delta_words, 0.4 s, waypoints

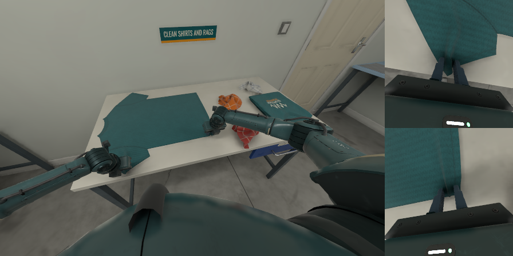R 105 562 508, -10 94 33, 97 1 25, 24. L -316 561 284, -8 94 33, 97 -1 24, 23. Base. Head -14 46. Camera 1378, 0 72 70, 100 0 0

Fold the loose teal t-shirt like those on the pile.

R left 6 down 4 near 2 tipaway 0 close 13 L right 3 down 4 tipaway 0 close 12 B500500500
